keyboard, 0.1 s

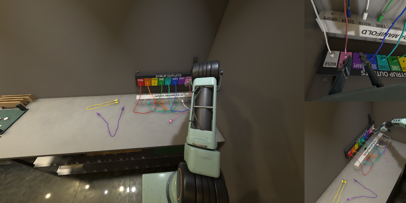R 340 544 805, -12 70 70, -90 22 -37, 30. Base. Head -4 44. Camera 757, 0 69 72, 100 0 0

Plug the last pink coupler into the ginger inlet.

> a8 s12 k1 q4
